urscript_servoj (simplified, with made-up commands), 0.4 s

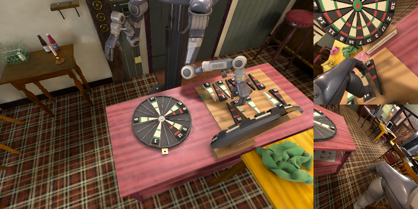R joints 91 22 -69 142 31 -107 4, 335 -266 184, 0 0 -100, 100 0 0, 96, tips 15 -12 123, 21 106 124, 4 106 125, -13 107 122, -28 104 102. L joints 26 30 61 104 -2 -90 -41, 263 588 97, 0 0 -100, -66 -75 0, 36, tips 15 -21 124, 24 -73 126, 6 -72 125, -10 -40 66, -21 -39 60. Torso joints 601. Base. Camera 994 475 887, -49 -31 -82, -50 86 -3
right: servoj([1.5906, 0.3757, -1.2096, 2.4698, 0.5478, -1.8697, 0.0762])
right: rq_move(0)
right: set_thumb([0.015, -0.012, 0.123])
right: set_index([0.021, 0.106, 0.124])
right: set_middle([0.004, 0.106, 0.125])
right: set_ring([-0.013, 0.107, 0.122])
right: set_little([-0.028, 0.104, 0.102])
left: servoj([0.4467, 0.5171, 1.0572, 1.8148, -0.0378, -1.5655, -0.7221])
left: rq_move(159)
left: set_thumb([0.015, -0.021, 0.124])
left: set_index([0.024, -0.073, 0.126])
left: set_middle([0.006, -0.072, 0.125])
left: set_ring([-0.010, -0.040, 0.066])
left: set_little([-0.021, -0.039, 0.060])
set_torso([0.601])
set_base([0.000, 0.000, 0.0000])

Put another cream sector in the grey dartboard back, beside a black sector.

right: servoj([1.5934, 0.3725, -1.2134, 2.4686, 0.5439, -1.8679, 0.0730])
left: servoj([0.5704, 0.4952, 1.1163, 1.7536, 0.0468, -1.5510, -0.8772])
left: rq_move(160)
left: set_thumb([0.015, -0.022, 0.124])
set_base([0.000, 0.000, -0.0002])
